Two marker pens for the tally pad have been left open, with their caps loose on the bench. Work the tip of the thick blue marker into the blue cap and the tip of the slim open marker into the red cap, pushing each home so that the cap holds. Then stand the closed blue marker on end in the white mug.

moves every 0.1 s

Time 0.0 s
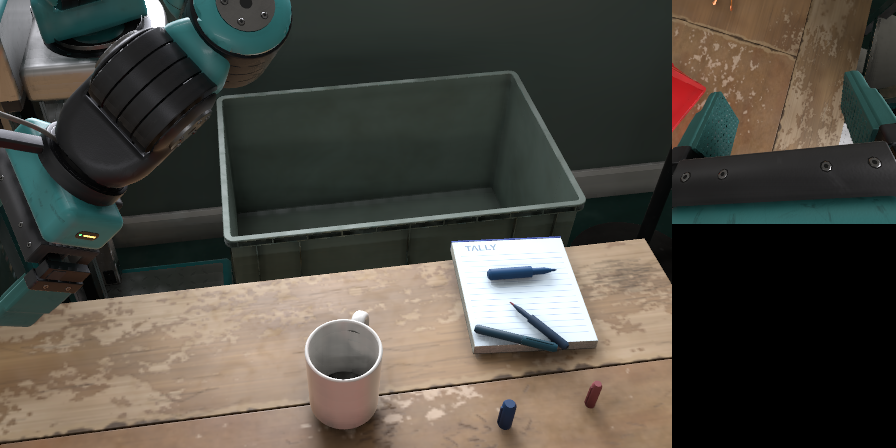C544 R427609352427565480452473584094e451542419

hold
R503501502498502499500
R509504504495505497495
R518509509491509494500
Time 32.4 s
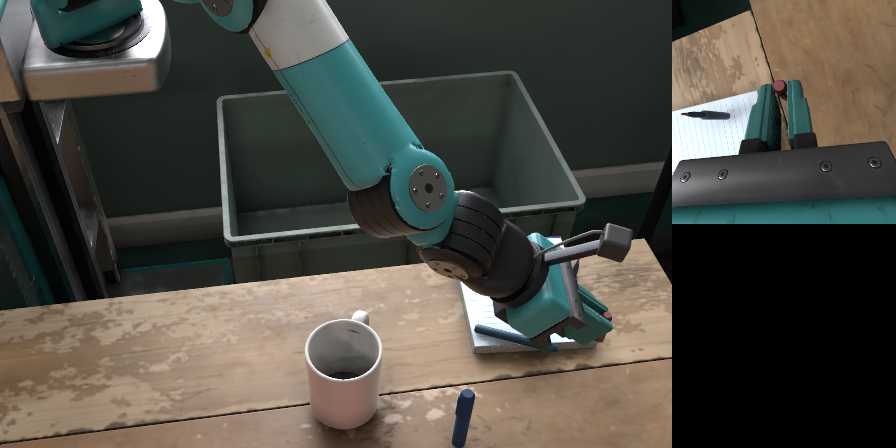C544 R562661376576564496495499400010e478576413

R498479550
R498487544
R499493534
R500499524
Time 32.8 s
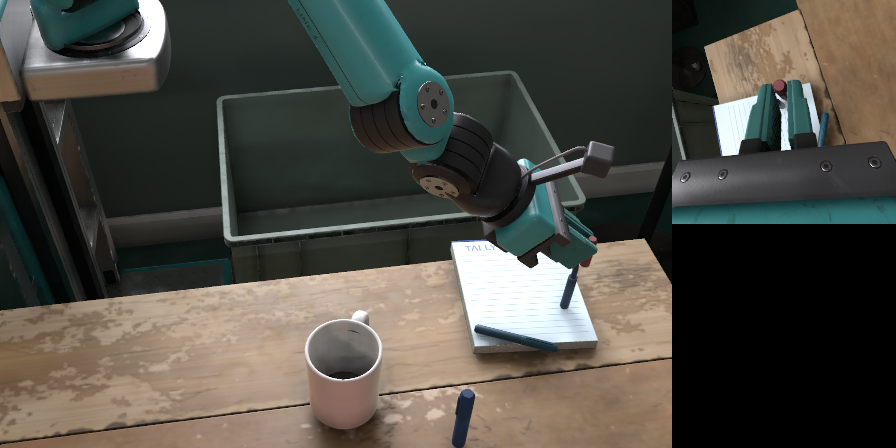C544 R561653397576565496495499400010e479563423

R500503512
R500504504
hold
R500501501
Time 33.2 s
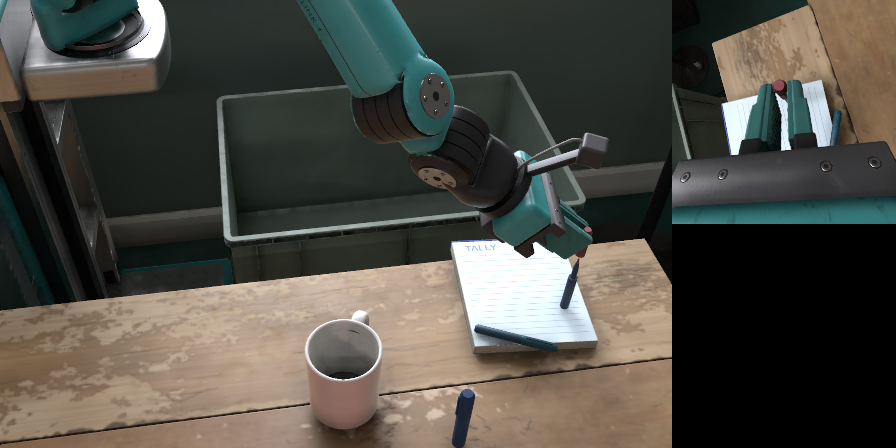C544 R561654400576565496495500400010e480562425

hold
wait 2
R500502499
R500505499
R500506500
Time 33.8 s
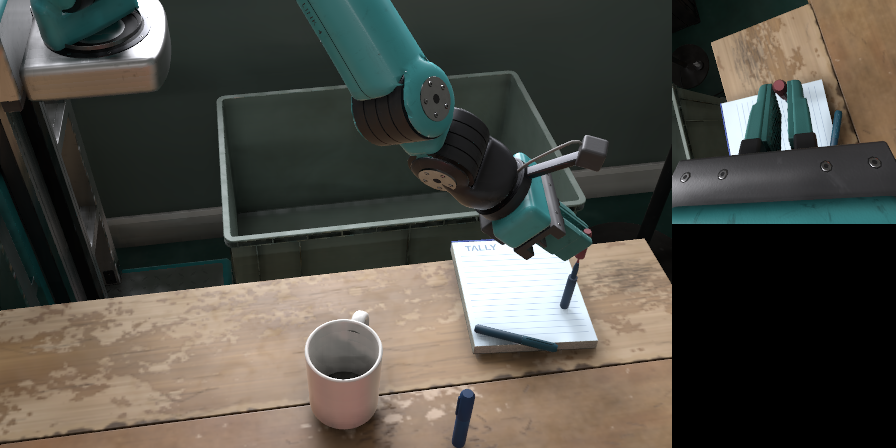C544 R561655400576565496495500400010e480563424

R500506500
R500506500
R500506500
R500505500
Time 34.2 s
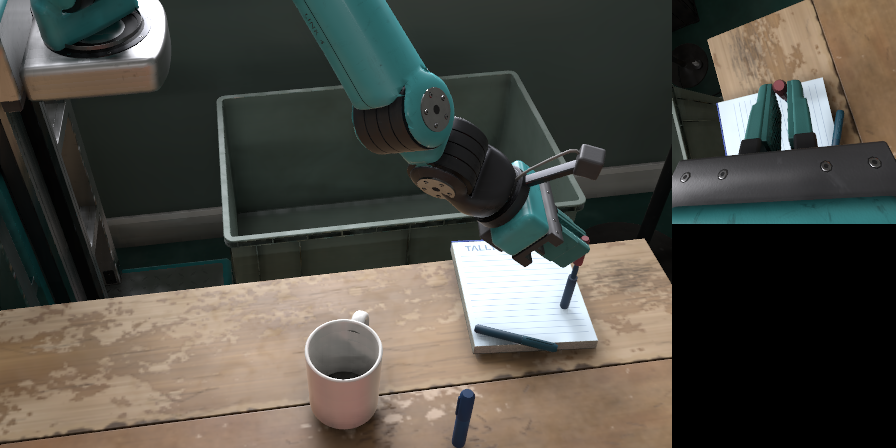C544 R561657400576565496495500400010e481565424

R500505500
R500505500
R500505500
R500506500
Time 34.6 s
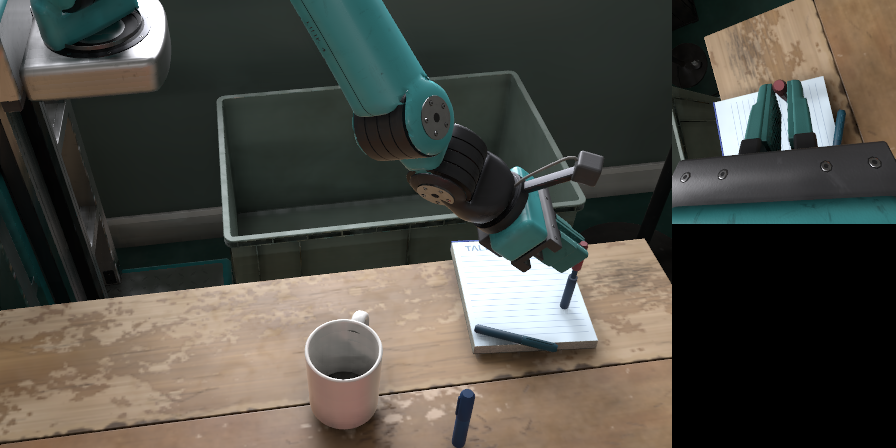C544 R561660400576565496495500400010e482567423

R500506500
R500506500
R499505500
R499505500
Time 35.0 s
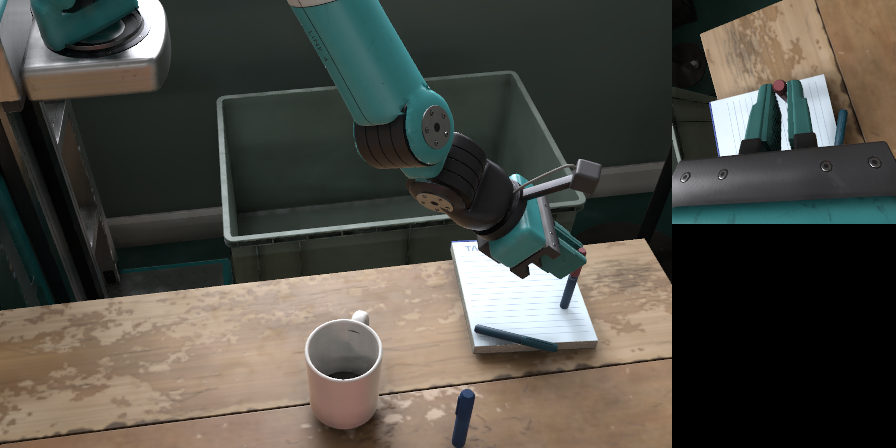C544 R561662400576565496495500400010e482569423

R500506500
R500506500
R499507500
R499509500
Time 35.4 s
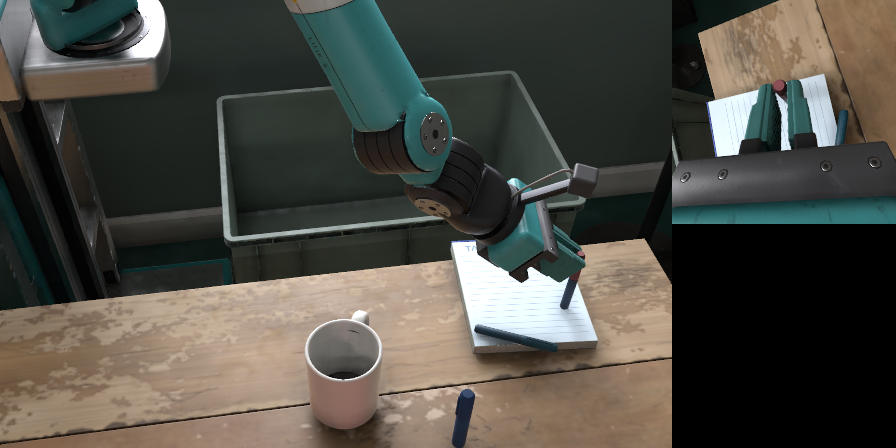C544 R561664400577564496495499400010e483570422

R500510501501500501500
R499513501
R499500500500500501500
hold
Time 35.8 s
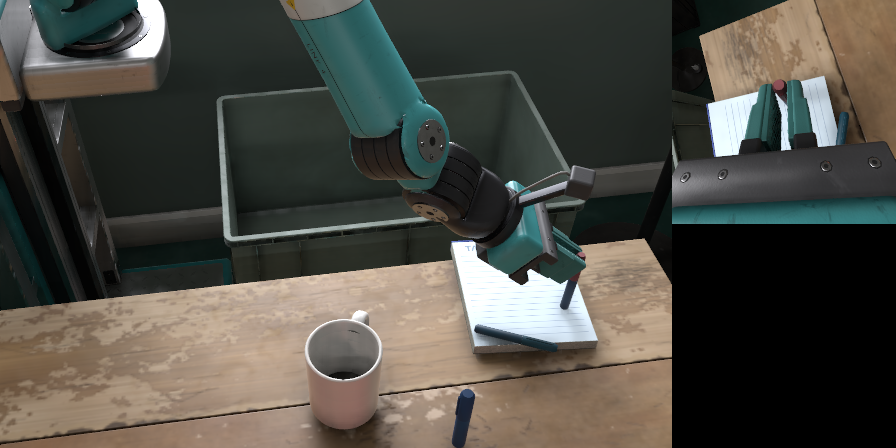C544 R562664399578562496496500400010e483570421

R500501501500500502500
hold
hold
R500501500
R499499501500500501500
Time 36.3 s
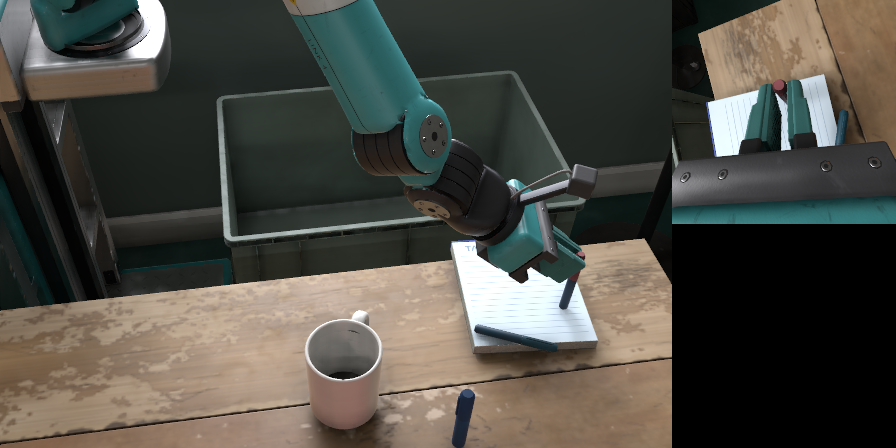C544 R561664399577563496495499400010e483570422

R499496501
R499492501498498502500
R499488500493495502500
R498488500486491503500
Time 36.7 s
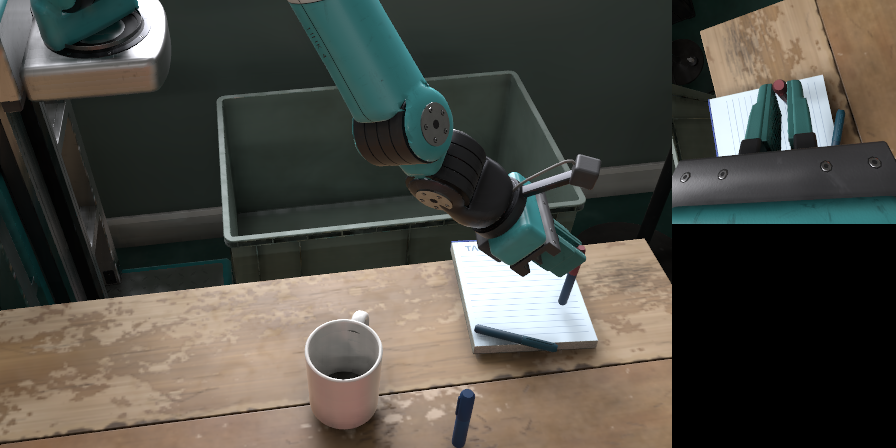C544 R561661400576565496499495400010e482567423

R497491500479487505500
R495495500475484507500
R494498500471481508500
R494501500469478510500
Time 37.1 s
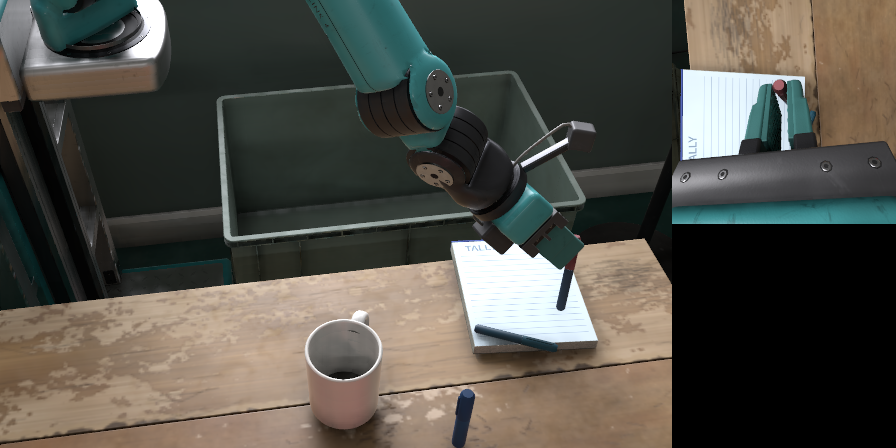C544 R559658400571569489523462410010e482562427

R494503500469477511500
R494505500470478512500
R493507500470477512500
R494507500470476513500
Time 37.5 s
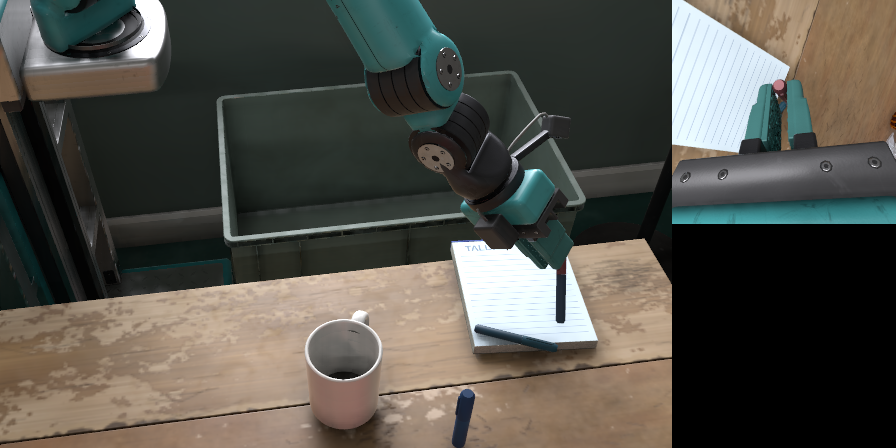C544 R556660400565574480556437446010e484560431

R493507499471476514500
R494507500472477515500
R494508500473476516500
R494510501474476516500
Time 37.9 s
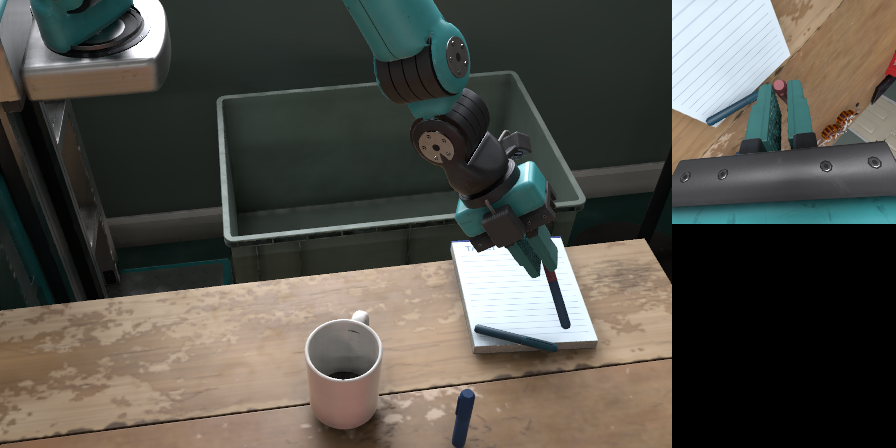C544 R554663399557577470580440497010e486561435

R493511500474476517500
R493512500475476518500
R493513500475475519500
R494514500477477518500
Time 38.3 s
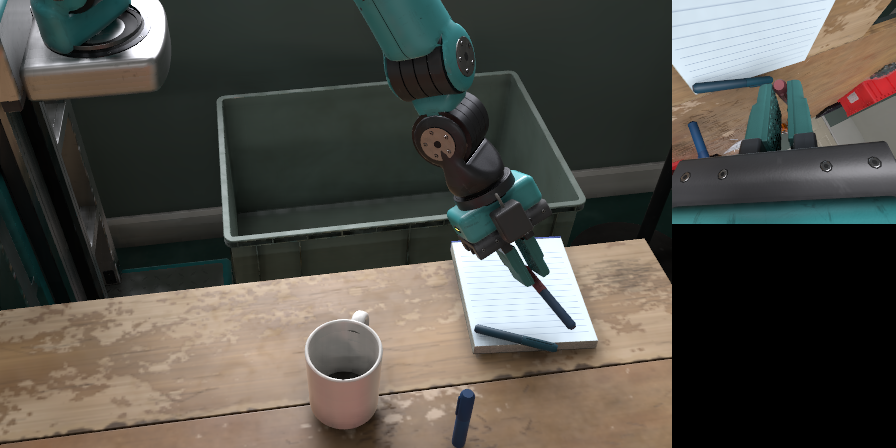C544 R551668399549578461584469545010e490564439

R495515500481480516500
R496516500485485513500
R497515500490490509500
R499513501495494505500
